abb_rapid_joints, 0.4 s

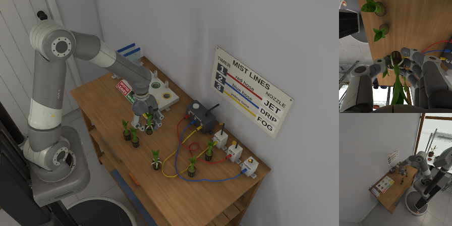R joints -40 21 -20 124 -14 44 -2, 469 121 187, 3 -15 -99, 97 24 -1, 32, tips 0 -26 175, 30 21 177, 0 29 179, -30 21 177. Torso joints 877. Camera 239 -674 1258, 25 59 -77, 92 -39 0
MoveAbsJ [-39.6,20.7,-19.8,124.0,-14.3,44.3,-2.1], vmax, fine, tool0;
g_MoveTo 32.3;
Set_thumb [0.0,-26.4,175.3];
Set_index [30.3,21.3,177.0];
Set_middle [0.0,29.3,178.8];
Set_ring [-30.3,21.3,177.1];
Set_torso [876.6];

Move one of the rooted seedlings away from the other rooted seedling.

MoveAbsJ [-33.9,32.4,-10.7,118.8,-13.1,31.6,-18.5], vmax, fine, tool0;
g_MoveTo 17.8;
Set_thumb [0.0,-21.4,174.4];
Set_index [30.3,21.1,177.1];
Set_middle [0.0,20.6,176.7];
Set_ring [-30.3,21.8,177.1];
